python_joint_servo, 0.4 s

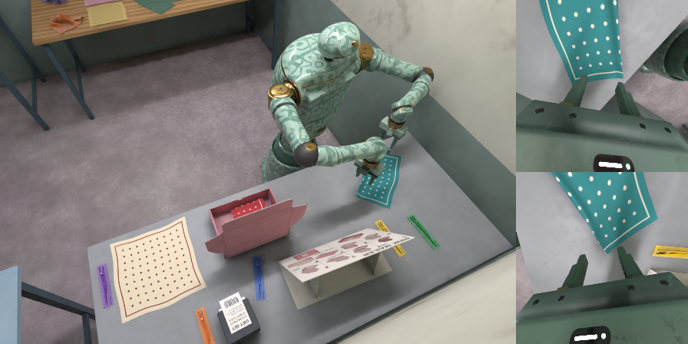R joints 105 27 -101 100 -118 90 -51, 505 -79 907, 8 6 -99, 99 14 9, 55. L joints 87 43 -80 123 116 -115 34, 428 156 908, 7 -2 -100, -99 -13 -7, 52. Torso joints 267. Base. Camera 790 -892 2039, -44 33 -84, 60 80 1
right.servo_j([1.834, 0.464, -1.767, 1.752, -2.054, 1.567, -0.885])
right.gripper.move(0.055)
left.servo_j([1.515, 0.755, -1.399, 2.148, 2.026, -2.010, 0.586])
left.gripper.move(0.052)
torso.move(0.267)
base.move(0.000, 0.000, 0.000)

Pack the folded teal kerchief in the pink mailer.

right.servo_j([1.829, 0.387, -1.715, 1.680, -2.016, 1.643, -0.668])
right.gripper.move(0.060)
left.servo_j([1.503, 0.672, -1.280, 1.741, 2.120, -2.056, 0.023])
left.gripper.move(0.060)
